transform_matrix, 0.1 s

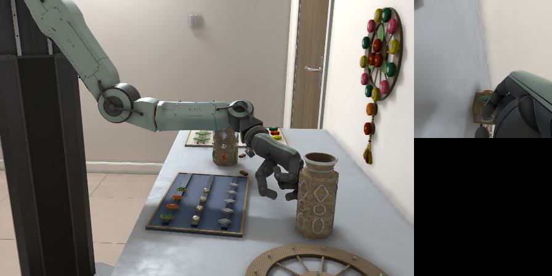R 654 390 37, 53 -53 -66, 77 62 11, 6, tips 22 38 129, 24 75 131, 8 52 90, -13 48 80. Camera 1261 -188 431, -82 50 -29, 52 85 1
matrix: -0.353 0.773 0.528 0.654 0.570 0.625 -0.534 0.390 -0.742 0.112 -0.661 0.037; gripper: 0.006; thumb: 0.022 0.038 0.129; index: 0.024 0.075 0.131; middle: 0.008 0.052 0.090; ring: -0.013 0.048 0.080

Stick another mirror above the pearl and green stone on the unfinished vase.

matrix: -0.332 0.830 0.449 0.635 0.683 0.539 -0.492 0.376 -0.650 0.144 -0.746 0.040; gripper: 0.007; index: 0.023 0.075 0.131; ring: -0.013 0.048 0.079
